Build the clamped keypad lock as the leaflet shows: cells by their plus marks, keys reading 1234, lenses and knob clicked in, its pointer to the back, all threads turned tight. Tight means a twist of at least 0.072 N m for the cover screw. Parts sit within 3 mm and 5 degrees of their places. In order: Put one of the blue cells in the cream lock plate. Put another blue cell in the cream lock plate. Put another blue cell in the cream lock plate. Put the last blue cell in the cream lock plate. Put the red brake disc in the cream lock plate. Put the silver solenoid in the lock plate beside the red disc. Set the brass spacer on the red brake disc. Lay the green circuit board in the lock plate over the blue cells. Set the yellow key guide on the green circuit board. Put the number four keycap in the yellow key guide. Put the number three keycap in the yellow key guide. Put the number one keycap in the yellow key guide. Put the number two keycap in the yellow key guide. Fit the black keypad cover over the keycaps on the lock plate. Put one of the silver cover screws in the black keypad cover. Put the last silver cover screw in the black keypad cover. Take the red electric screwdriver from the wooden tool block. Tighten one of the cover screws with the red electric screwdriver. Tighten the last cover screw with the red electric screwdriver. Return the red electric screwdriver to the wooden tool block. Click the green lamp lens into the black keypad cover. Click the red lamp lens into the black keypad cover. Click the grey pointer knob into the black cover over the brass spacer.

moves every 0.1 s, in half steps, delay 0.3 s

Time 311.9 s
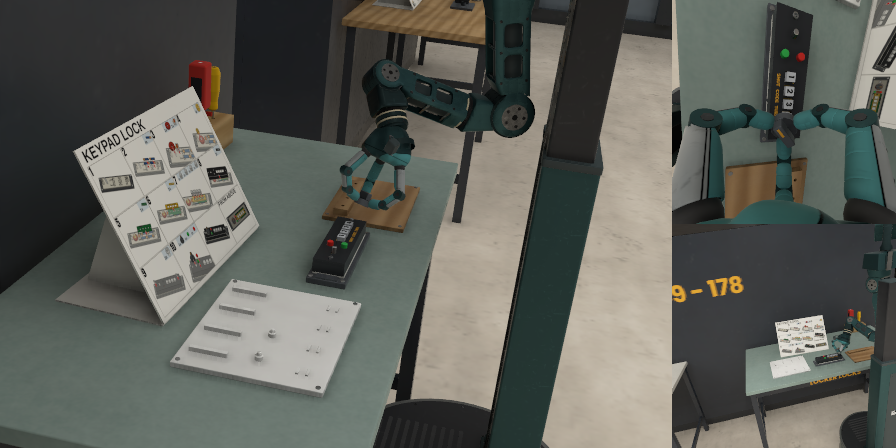C524 R522663642464587467416486553025t500479636i518510635m482510636e591622682

R491504486515440536500i495496497m505496497
R491504486518438536500i495495497m505496497
R491504486519436535500i495495497m505496497
R493504485522434532500i495495497m505496497
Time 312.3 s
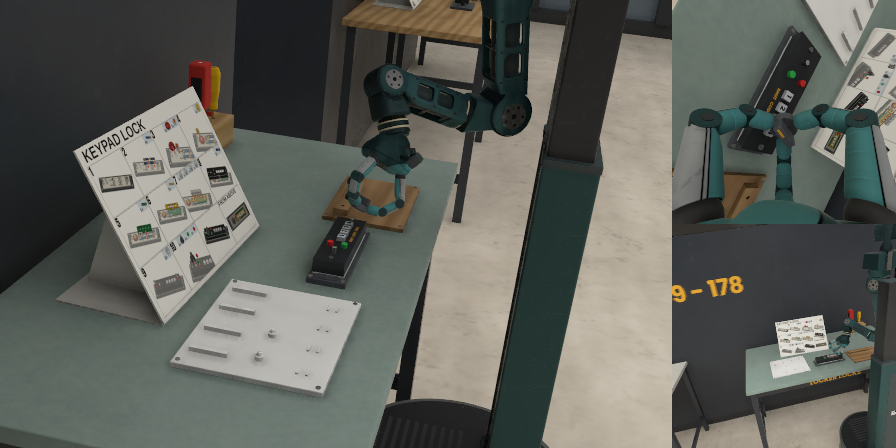C524 R520663637458581458410459513025t500479636i518510635m482510636e590623684

R493504485523432531500i495495497m505496497
R491504483525430529500i495495497m505496497
R490502482526430528500i495495497m505496497
R490502482527430523500i495495497m505496497
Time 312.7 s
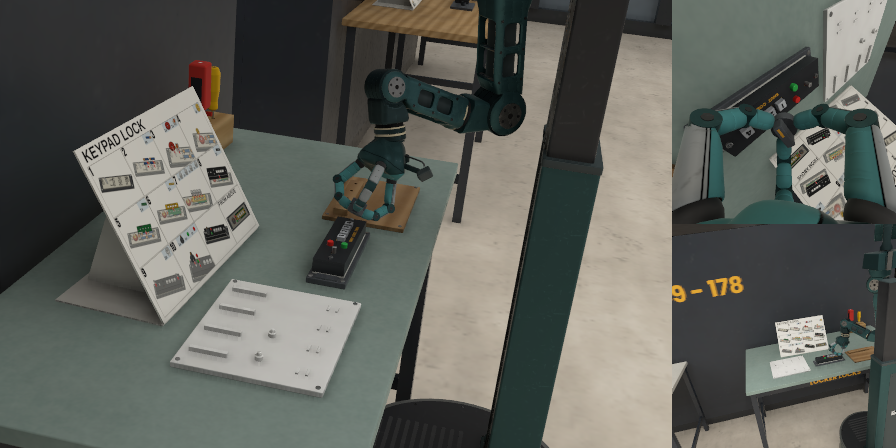C524 R518664634460577450428440465025t500479636i518510636m482510636e587623685

R490502482530430521500i495495497m505496497
R490502482530432518500i495495496m505496497
R492502482530434515500i495495496m505496497
R492500482533436512500i495495496m505496497
